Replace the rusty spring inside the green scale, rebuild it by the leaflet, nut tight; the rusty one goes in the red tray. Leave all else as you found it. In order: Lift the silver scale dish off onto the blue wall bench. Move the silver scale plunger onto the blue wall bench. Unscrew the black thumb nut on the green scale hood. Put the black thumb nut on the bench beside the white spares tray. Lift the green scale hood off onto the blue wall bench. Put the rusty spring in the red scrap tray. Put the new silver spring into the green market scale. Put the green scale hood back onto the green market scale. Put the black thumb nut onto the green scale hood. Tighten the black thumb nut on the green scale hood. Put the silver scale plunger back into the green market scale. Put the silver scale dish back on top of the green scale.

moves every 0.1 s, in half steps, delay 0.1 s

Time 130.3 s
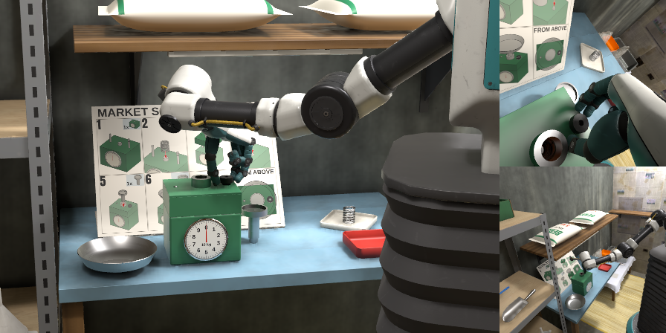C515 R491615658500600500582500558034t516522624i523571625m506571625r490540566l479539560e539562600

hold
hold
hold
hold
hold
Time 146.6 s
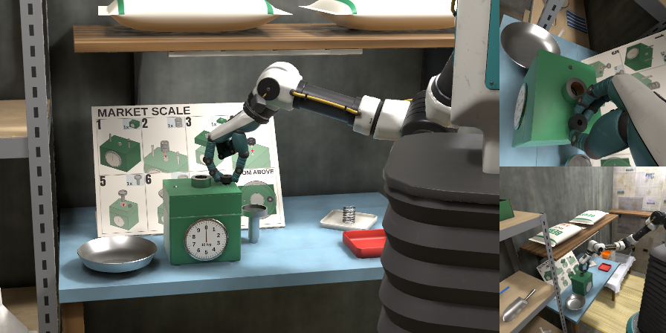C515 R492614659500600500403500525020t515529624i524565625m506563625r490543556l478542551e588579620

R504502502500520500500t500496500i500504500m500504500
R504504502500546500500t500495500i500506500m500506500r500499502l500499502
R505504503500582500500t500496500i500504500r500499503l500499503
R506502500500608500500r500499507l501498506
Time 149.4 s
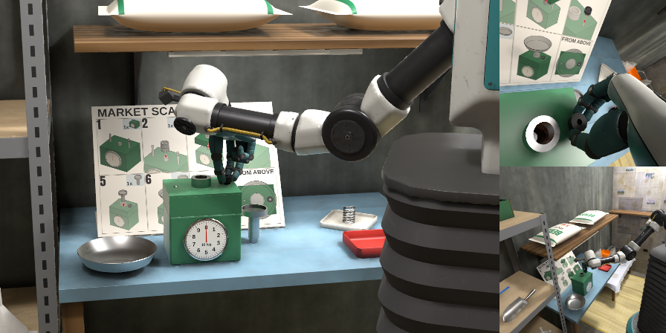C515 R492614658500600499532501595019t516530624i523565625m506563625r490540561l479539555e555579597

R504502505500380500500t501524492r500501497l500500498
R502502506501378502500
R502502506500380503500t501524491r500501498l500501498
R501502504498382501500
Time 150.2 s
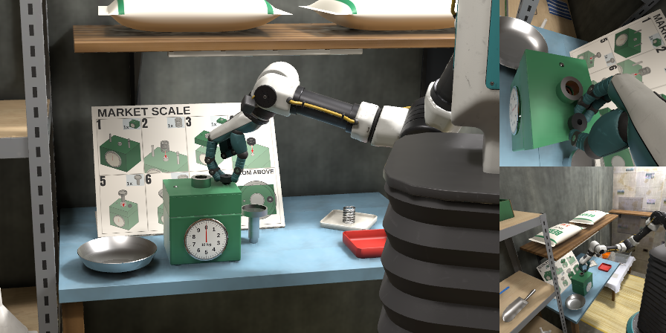C515 R492614659500600501404500528018t516530624i523565625m506562624r490542556l478541551e587580619

Ri499489497r499501499
hold
Rt501523492
Rt500511497i499495499m500496499
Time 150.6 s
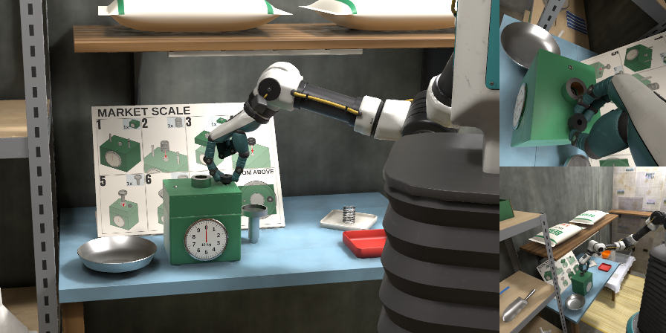C515 R492614659500600501403499524018t515530624i524565625m506562625r490542556l478542551e588579620

R501502502497504500500t500499500i499500500m500501500r501500500
R501502502497512500500t500498500i500503500m500502500
R503502503500522500500t500496500i500505500m500504500
R504504502500550500500t500495500i500506500m500506500r500498502l500499502
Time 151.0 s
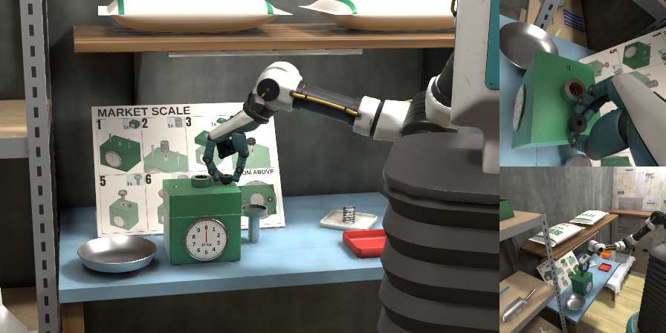C515 R491614659500600500405500531025t515526624i524567625m506565625r491542556l478542551e587580619

R504504502500584500500i500503500r499499503l500499503
R504504502500606500500m501503500r499499507l501498506
R504502502500618500500r500499506l500500504
R503502500500622500500t500501500l500500502
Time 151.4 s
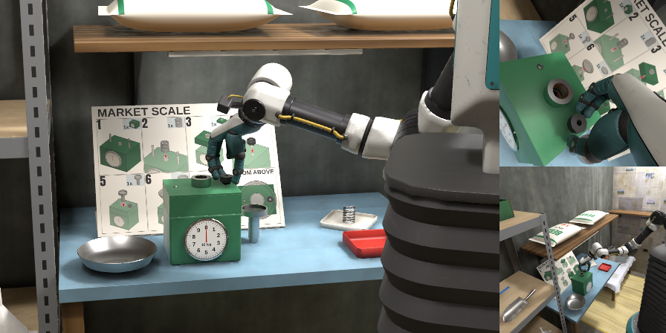C515 R492614659499600499447500585033t515523624i524570625m506570625r490541562l478540556e578586605

R504502499500626500500t500501500m500501500r500500502l500500502
R503502497500624497500r500500502
R502500499500618497500r500500502
R502500499502610499500r500500502l500500501
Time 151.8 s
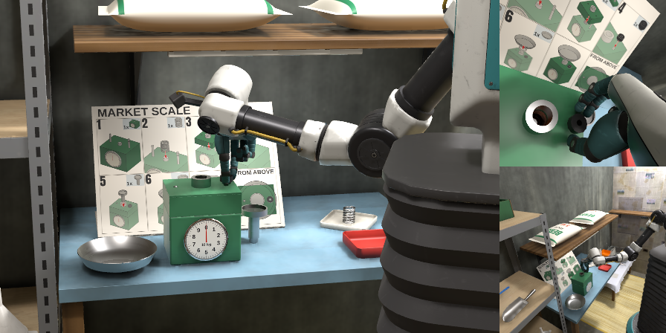C515 R492614659499600499531501595032t515523624i524570625m506571625r490540565l478540558e556579597

R504500499502590499500l500500501
R504500499499574498500
R503500500499568498500
R504500499500552500500
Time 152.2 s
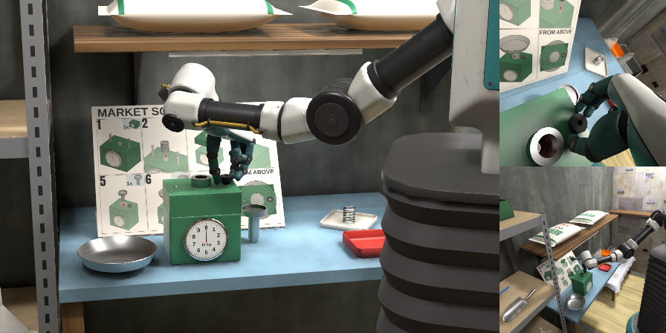C515 R491614658500600500579500561032t515523624i524570625m506571625r490540566l478540559e540564599

R504500499500526500500l501499501
hold
hold
hold
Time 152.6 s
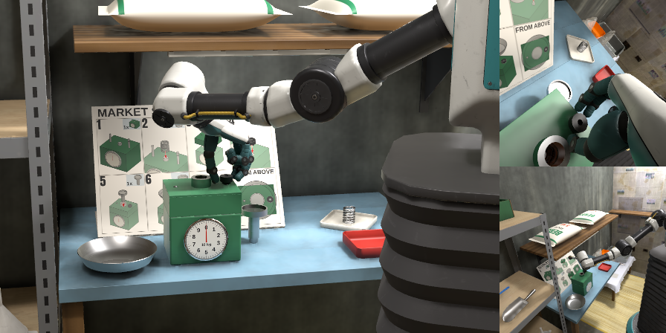C515 R491614658500600500585500552032t515523624i524570625m506571625r490540566l479539560e537560600

R506502500500498500500t500511500i500489500m500489500
R506502500500496500500t500504499i500499500m500499500
Rt501513497i499495499m500495498r500500498l500501498
R506502498500496500500t500504499i500497499m500498499r500500499l500501500
R507500499500488500500t501513497i499492499m500492499r500500498l500500498
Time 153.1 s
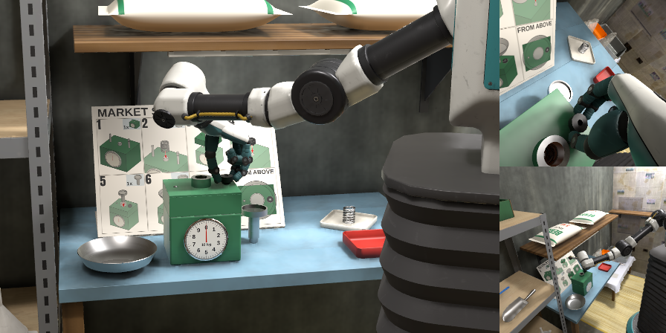C515 R491614658500600500584500554022t515530624i523566625m506566624r490540565l479539559e538561600

R506500500498474501500t502521493i499487497m499489497r500500497l500500497
R504502502498452501500t502525491i498486496m499489496
R506502500500432500500t502525491m499489496r500500497
R507502502500418500500r500500497l501501498
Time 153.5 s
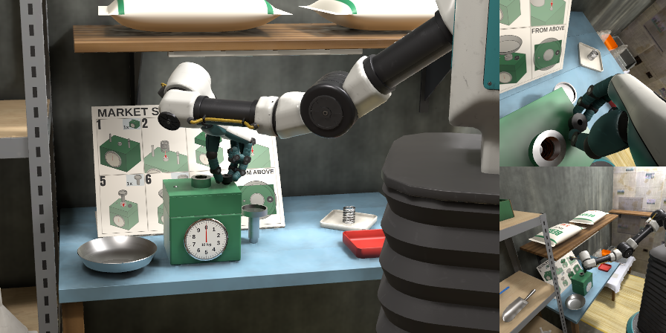C515 R491614658500600500568501573018t516530624i524564625m506563625r490540562l479540556e547572598

R505502503500402500500t501525491m500490496l501501498
R505502503498386501500r500500497l501501498
R507502505498378501500l500500498
R505502506500378500500
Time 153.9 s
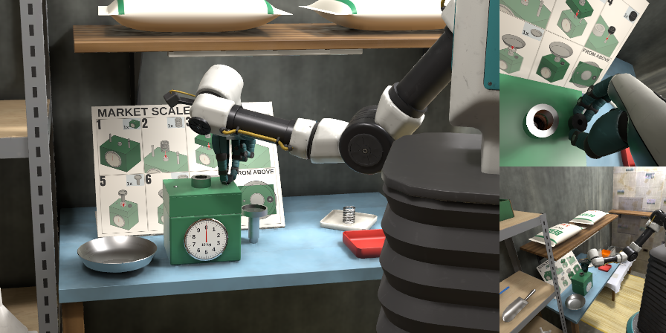C515 R492614658500600499500501600018t516531624i524564625m505563625r490540559l479541554e566585599

R504502505501380502500r500501498l500501498
R502502506500382503500
R502502506498388501500
R502502506498390501500r499501499l500501499
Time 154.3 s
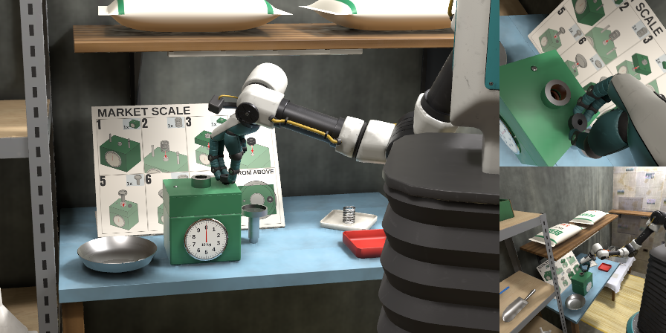C515 R492614659501600500424500565018t516531624i524564625m505563625r491541557l479541551e584583613

R502502506497420503500
R501502504497462503500
Rt500525491r500502499
R501502504498500501500
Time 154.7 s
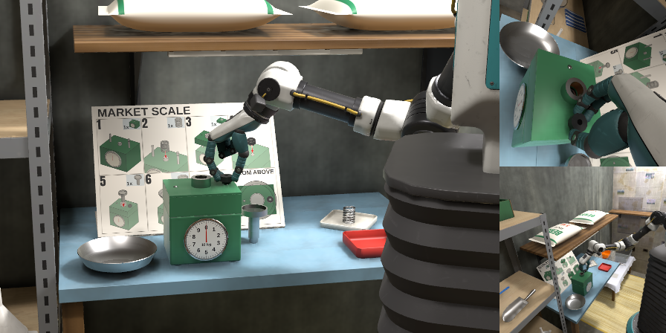C515 R492614659500600500403500524018t516530624i524564625m505563625r490542556l478542551e588579620

Rt500523491i498488496
Rt500512496i499494498m500495498r500499500
R502502506498504501500t501500500i500501500m500501500
R504502505500512500500t501498500i500503500m500503500
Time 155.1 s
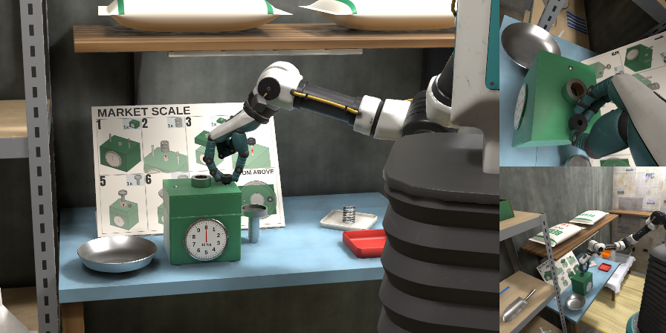C515 R491614659500600500403500524019t515529624i524564625m506563625r490543556l478542551e588579620

R504502505500522500500t501497500i500505500m500505500
R504504502500548500500t500494500i500506500m500506500r500499502l500498502
R504504502500582500500r500499506l500499503
R506502500500608500500t499497500i500502500m501503500r500499505l501498506
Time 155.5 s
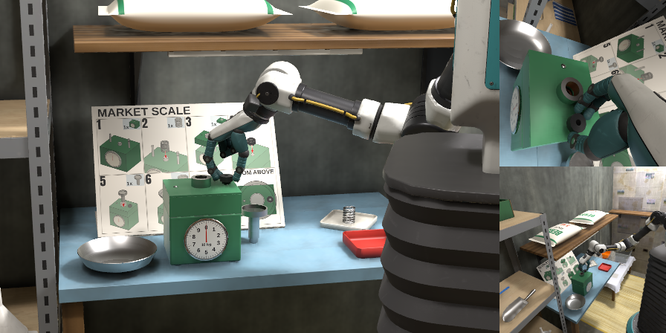C515 R492614659500600500412500548030t516524624i524570625m506569625r490541557l478541552e585583613

R504502499500618500500l500500504
R503502497500620500500r500500502l500499502
R502502499500622500500r500500502l500500502
R502500499502622499500
